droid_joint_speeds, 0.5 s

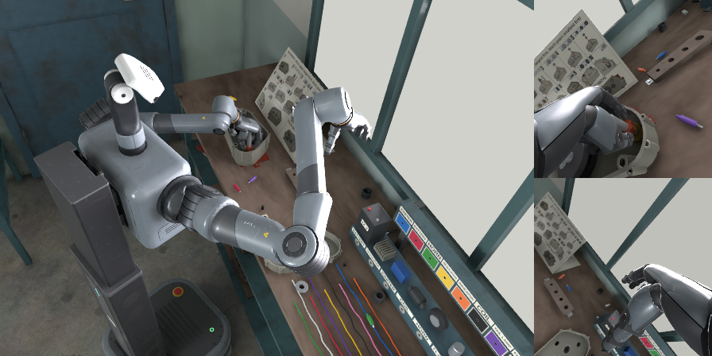R joints 52 101 -21 125 92 -79 46, 517 -299 450, 0 0 -100, 100 0 0, 96, tips 17 -13 122, 29 106 123, 6 107 125, -18 107 121. L joints 24 41 -39 112 29 -70 33, 566 126 90, -4 2 -100, -94 35 4, 23, tips 17 -27 123, 25 -66 125, 6 -65 124, -14 -42 57. Torso joints 686. Base. Camera -293 -779 1303, 49 45 -75, 72 -69 5

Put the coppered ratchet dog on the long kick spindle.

[0.00, 0.00, 0.00, 0.00, 0.00, 0.00, 0.00, 0.00, 0.000, 0.000, 0.000, 0.000, 0.000, 0.000, 0.000, 0.000, 0.000, 0.000, 0.000, 0.000, 0.01, 0.00, 0.00, -0.01, 0.02, -0.01, 0.00, 0.71, -0.003, 0.032, 0.007, 0.002, -0.021, 0.004, 0.000, -0.018, 0.004, 0.000, 0.000, 0.000, 0.000, 0.000, 0.000, 0.000]
